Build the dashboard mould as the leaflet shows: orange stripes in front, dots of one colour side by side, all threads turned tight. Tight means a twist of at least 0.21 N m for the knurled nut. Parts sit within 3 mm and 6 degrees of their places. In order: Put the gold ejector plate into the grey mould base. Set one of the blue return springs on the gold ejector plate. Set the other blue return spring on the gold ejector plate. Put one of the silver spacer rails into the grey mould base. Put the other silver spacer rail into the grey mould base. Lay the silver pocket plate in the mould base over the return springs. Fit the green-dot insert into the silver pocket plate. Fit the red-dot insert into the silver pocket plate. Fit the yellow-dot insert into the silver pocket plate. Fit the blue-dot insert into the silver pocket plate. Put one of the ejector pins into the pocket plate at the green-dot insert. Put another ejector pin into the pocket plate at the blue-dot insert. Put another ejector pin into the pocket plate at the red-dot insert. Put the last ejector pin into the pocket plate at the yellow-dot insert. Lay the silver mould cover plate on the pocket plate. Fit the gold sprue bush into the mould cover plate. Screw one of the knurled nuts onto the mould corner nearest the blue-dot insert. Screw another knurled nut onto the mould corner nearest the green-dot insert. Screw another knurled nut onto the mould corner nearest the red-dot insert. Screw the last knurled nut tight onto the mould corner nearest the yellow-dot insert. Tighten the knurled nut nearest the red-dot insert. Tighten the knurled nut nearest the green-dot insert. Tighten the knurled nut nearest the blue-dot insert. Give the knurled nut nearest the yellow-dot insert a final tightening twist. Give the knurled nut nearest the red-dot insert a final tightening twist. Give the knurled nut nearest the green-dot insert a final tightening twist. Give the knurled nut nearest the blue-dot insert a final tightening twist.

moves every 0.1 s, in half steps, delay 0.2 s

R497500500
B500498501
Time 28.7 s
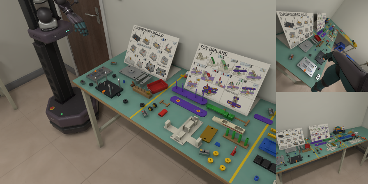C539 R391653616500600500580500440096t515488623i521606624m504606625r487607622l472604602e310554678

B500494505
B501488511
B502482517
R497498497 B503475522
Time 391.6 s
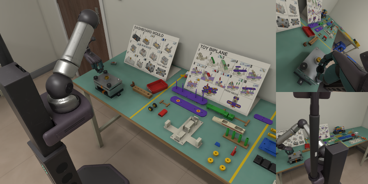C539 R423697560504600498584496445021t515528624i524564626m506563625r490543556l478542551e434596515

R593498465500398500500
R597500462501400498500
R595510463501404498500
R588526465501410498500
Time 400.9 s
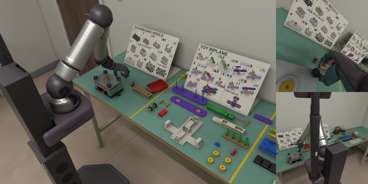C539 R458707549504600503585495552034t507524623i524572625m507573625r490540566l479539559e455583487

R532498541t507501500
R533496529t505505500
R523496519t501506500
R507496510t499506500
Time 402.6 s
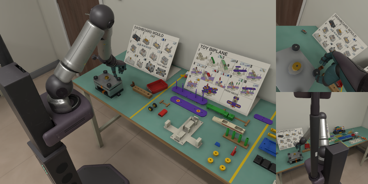C539 R454702550502600504538495593038t515520625i524573625m507573625r490540566l479539559e461580473

R500508497500498500500t500505500i500495500m500495500
Rt500505500i500495500m500495500
Rt499500499i500495500m500500499
Ri500495500
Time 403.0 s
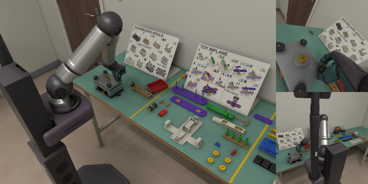C539 R453707549501600505528495596024t516528625i524566625m507567626r490540566l479539559e467586471

Rt500509497i499498499m499495498
R500500497t502520495i498494498m499490498r500500497l500500498
Rt502524493i498492497m499489497l501500497
Ri499491497r500500497
Rt502523493i499490497m500488496r500500497l501501497
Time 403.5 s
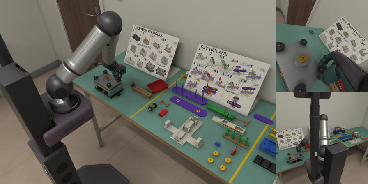C539 R453707549501600504527495596021t515529624i524563625m506566625r490540565l479539559e467586471

Rt502523492m500488495
Rt502525492m500487495r500500497l500500498
Rt503527490i498488496m499486494r499500497l500500498
R501500498500502500500t503529489m499485494l500500498
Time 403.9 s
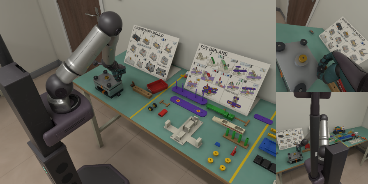C539 R453707549501600504527495596020t515530624i524563625m506566626r491540561l479540555e467586471

R501500498500510500500r500501497l500501498
R501500498500524500500r500501498l500501498
R500500500500540500500
R500500500500554500500r500501499l500501499e481498539
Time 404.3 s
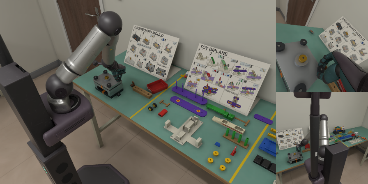C539 R453707549501600504529496596020t515530624i524563625m506566625r490540558l479540553e467585471

R500500497500562500500
R500500497500566500500
R500500497500566500500r499502499
R500500497500566500500
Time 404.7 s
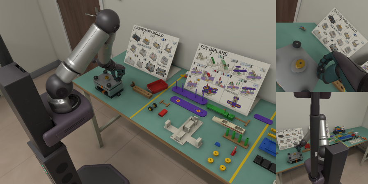C539 R453707549502600504557496582020t516530625i524562625m506565625r490542556l478542551e463585479

R500500497498566499500e480514550
R500500497498566499500
R500500497498566499500
R500500497500566500500
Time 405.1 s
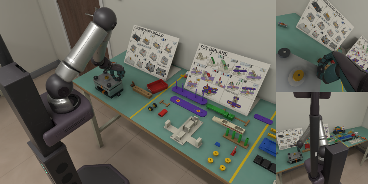C539 R453707549503600503581496559020t516530625i524562625m506566625r490543556l478542551e460586485

R501500496500566500500
R501500496500566500500
R499500494500566500500
R498500496500566500500
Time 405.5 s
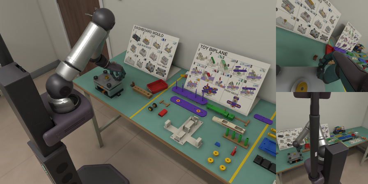C539 R453707549504600502597496524020t516530624i524563625m506566625r490543556l478542551e457589493

R498500496500566500500e498532533
R498500496500566500500
R499500494499566502500t501528489i497487495m500484493
R499500494499564502500
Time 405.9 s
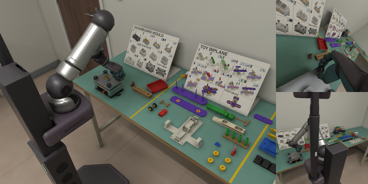C539 R453707550504600500599496486020t516530624i524563625m506566625r490543556l478542551e455593499

R499500494499546502500
R498500496500526500500
hold
hold
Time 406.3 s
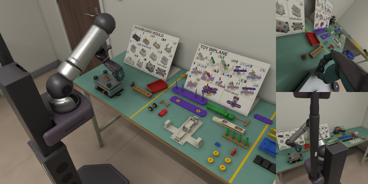C539 R454707550504600498588496452020t516530624i524563625m508566625r490543556l478542551e455598503

hold
R498500493500516500500
R498500493500530500500
R499500494499544502500
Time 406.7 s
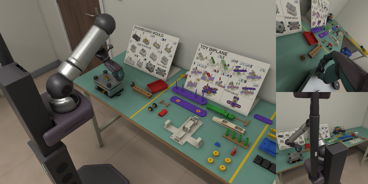C539 R454707550504600498585496448020t515530624i524563625m508566625r490543556l478542551e455599503

R498500496499546502500
R496500495499548502500
R496500495500546500500
R496498495500532500500
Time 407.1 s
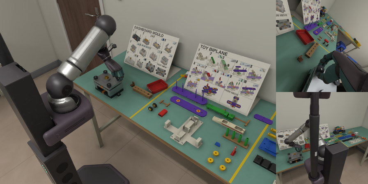C539 R454707550503600497573496432020t515530624i524563625m508566625r490543556l478542551e456601505

R496500495500518500500
hold
hold
Rt504528490
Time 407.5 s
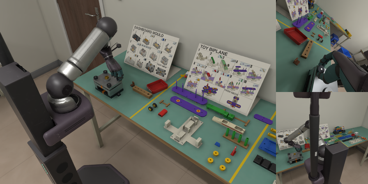C539 R454707550503600496558495418020t514530624i524563625m508566625r490543556l478542551e456604506

hold
R500498497
hold
Rt505528489i498488496m497483492
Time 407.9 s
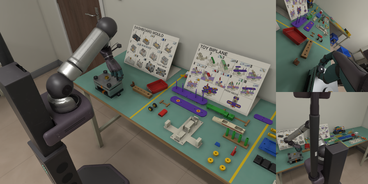C539 R454707550503600496557495418020t515530625i524563625m508566625r490543556l478542551e456604506

hold
R500498497
hold
hold
hold
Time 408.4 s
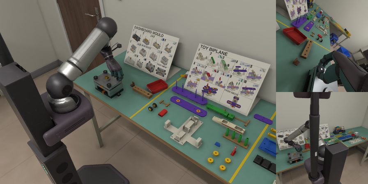C539 R454707550503600496557495418020t515530624i525562625m506566625r490543556l478542551e456604506

R496498495500494500500t503520494i498492497m500488495
R495498494500488500500t501506499i499498500m500496499
R495496494502484501500t500499500i500501500m500501500
R496496495502482501500t499497500i500503500m500504500
R498498496502484501500t498494500i500504500m500505500
R500498497500486500500t499489499i499510500m500509500r500499502l500500503
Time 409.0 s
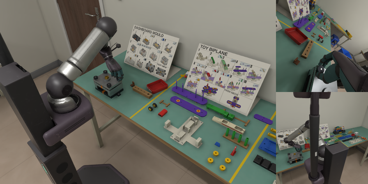C539 R454707549503600496561495421022t517528625i525564626m506567626r490543556l478542551e456603506

R501498498500490500500t499491499i499511499m500505500r500498506l500499504
Rt500496500i499506500r500499504l501498506
Ri500501500r500498506l500499503
Ri500498500r500499505
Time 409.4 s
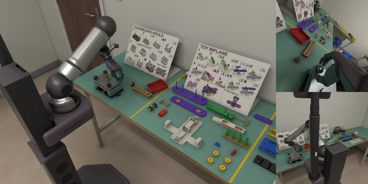C539 R453707549503600496567496426041t515519624i524574625m506575626r490542558l478541553e456602505

Rr500498503l500500502
Rr500500502
R501488498501486498500
R500472497501458498500
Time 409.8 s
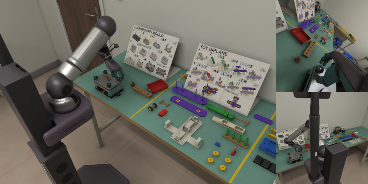C539 R453707549503600497568496427042t515518625i524575625m506575626r490540565l478540557e456602505

R500460497502426501500
R498460496502398501500l501499501
R500470497500386500500
R498482496501384498500
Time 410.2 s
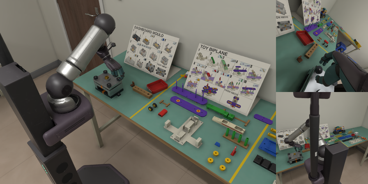C539 R453704549504600498581496441042t515518625i524575625m506575626r490540566l478540558e455597503

R498496496500384500500
R498510496500380500500e522464429
R498520496500386500500e530480435
R499530494502404501500
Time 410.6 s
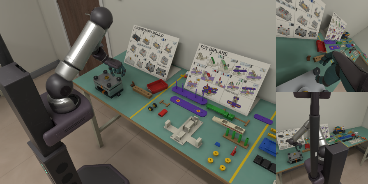C539 R454700549504600500600496503042t515518625i524575625m506575626r490540566l479539559e455587492

R498532496502432501500t500506500i500496501m501495500
R498530496
R498522496t500506500i500495500m500495500
R500512497t500505500i500493500m500494500
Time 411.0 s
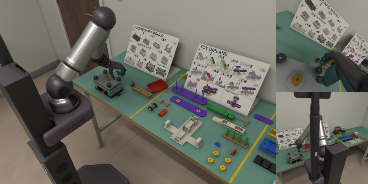C539 R453704549503600502582496558040t515520625i524574625m506574626r490540566l479539559e460585483

Rt500505500i500493500m500494500
R501500498500500500500t500505500i500494500m500499500
Rt500505499i500493499
Rt500506498i499496498m500495498
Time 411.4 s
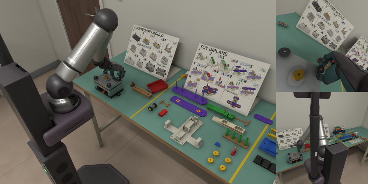C539 R453707549503600503578496563025t515527625i524566626m507567626r490540566l479539559e461587484

Rt501516495i498491497m499489496r500500498l500500498
Rt502520493i498489496m499488495r500500497l501500497
Rm499489496
Rr500500497l501501498
Ri498490497r500500497l501501498
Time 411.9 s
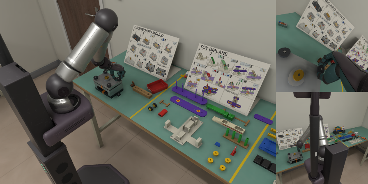C539 R453707549503600502578496563020t515530624i524563625m506566625r490540564l479539557e461587484

Rl500500498
R500498497501502498500r500500497l500500498
R500498497501514498500t502520494i498489497m500489496l500500498
R500498497500528500500t502523492i498488496m500487495r500501497l500501498
R500498497500538500500t502526491i498487496m500486495l500501498
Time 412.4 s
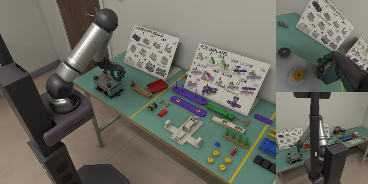C539 R453707549504600503578496563020t515530624i524563625m506566625r490540560l479540554e461587484

R501498496500544500500t504527490i498486495m499485494r500501498
R501498496500544500500r500501499l500501499e494516528
R501498496500542500500i497488496
R500498493500532500500
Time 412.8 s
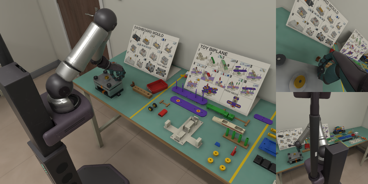C539 R453707550504600502589495545020t512530624i524562625m506567626r490541557l478541552e460588488

R500498493t508527490r500501499
hold
hold
hold
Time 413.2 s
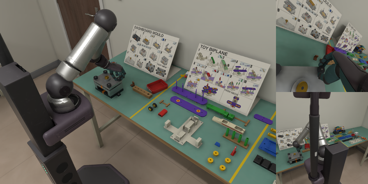C539 R453707550504600502595495530020t512530624i524562625m506567626r490542556l478542551e459590491

R500498493500512500500
R500498493500522500500
R500498493500530500500
R500498493499534502500
